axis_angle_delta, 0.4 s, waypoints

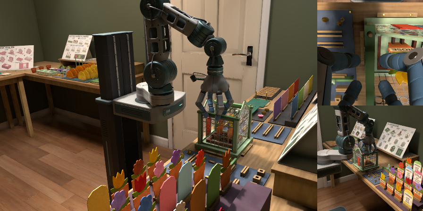R 431 -53 167, 1 0 -100, 70 71 1, 48, tips 0 -34 156, 32 0 157, 0 33 157, -33 0 157. Base. Camera 868 -980 552, -58 75 -32, 80 60 -4

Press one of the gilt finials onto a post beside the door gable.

position: 0.0 0.0 0.9; gripper: 3.3; thumb: 0.0 1.2 0.1; index: -1.0 0.0 0.1; middle: 0.0 -1.1 0.1; ring: 1.0 0.0 0.0
base: 0.0 0.0 0.0
